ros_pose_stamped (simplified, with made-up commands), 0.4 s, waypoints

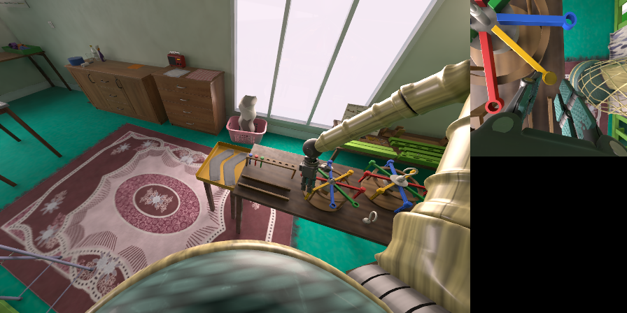R 539 -456 163, -25 -12 -96, -67 74 8, 35. Base. Head -8 46. Camera 131 -13 871, 69 -9 -72, -14 -99 0
pose: {position: {x: 0.5390, y: -0.4560, z: 0.1634}, orientation: {x: 0.359, y: -0.923, z: 0.010, w: 0.138}}
gripper: {position: 0.0355}
base: {forward: 0.0000, left: 0.0000, turn_left: 0.000}
head: {pan: -0.138, tilt: 0.804}

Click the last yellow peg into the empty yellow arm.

pose: {position: {x: 0.5305, y: -0.4640, z: 0.1836}, orientation: {x: 0.603, y: -0.795, z: -0.010, w: 0.069}}
gripper: {position: 0.0396}
head: {pan: -0.135, tilt: 0.805}
